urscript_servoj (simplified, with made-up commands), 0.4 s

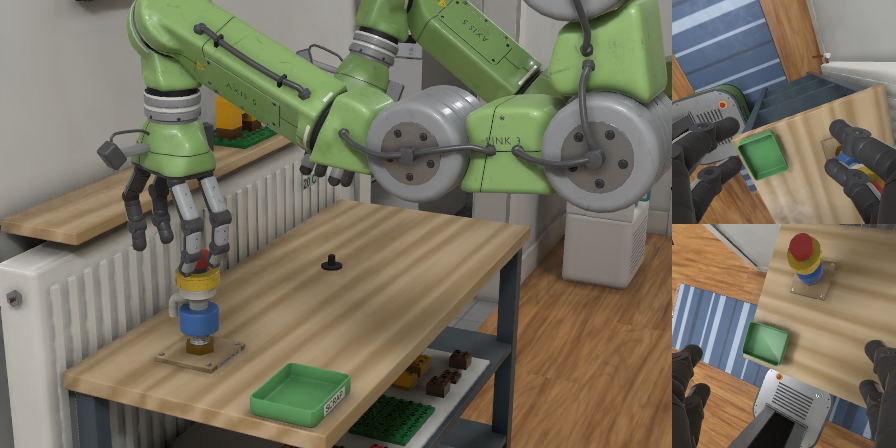R joints -7 -25 72 78 146 144 -149, 446 -58 263, 18 38 -91, 37 -88 -29, 126, tips 18 -74 147, 18 74 147, -18 74 147, -18 -74 147. L joints 1 -13 83 43 123 146 -77, 493 201 232, 4 -2 -100, 95 -31 5, 72, tips 18 44 147, 18 -44 147, -18 -44 147, -18 44 147. Torso joints 785. Base. Camera -230 1133 654, 46 -83 -32, -87 -49 0
right: servoj([-0.1274, -0.4299, 1.2581, 1.3620, 2.5405, 2.5099, -2.5972])
right: rq_move(0)
right: set_thumb([0.018, -0.074, 0.147])
right: set_index([0.018, 0.074, 0.147])
right: set_middle([-0.018, 0.074, 0.147])
right: set_ring([-0.018, -0.074, 0.147])
left: servoj([0.0210, -0.2251, 1.4473, 0.7528, 2.1409, 2.5511, -1.3499])
left: rq_move(109)
left: set_thumb([0.018, 0.044, 0.147])
left: set_index([0.018, -0.044, 0.147])
left: set_middle([-0.018, -0.044, 0.147])
left: set_ring([-0.018, 0.044, 0.147])
set_torso([0.785])
set_base([0.000, 0.000, 0.0000])

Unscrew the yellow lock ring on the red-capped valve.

right: servoj([-0.1266, -0.4301, 1.2585, 1.3619, 2.5414, 2.5113, -2.5980])
left: servoj([-0.1732, 0.1114, 1.2628, 0.4755, 2.2907, 2.3391, -1.8966])
left: rq_move(110)
left: set_thumb([0.018, 0.044, 0.146])
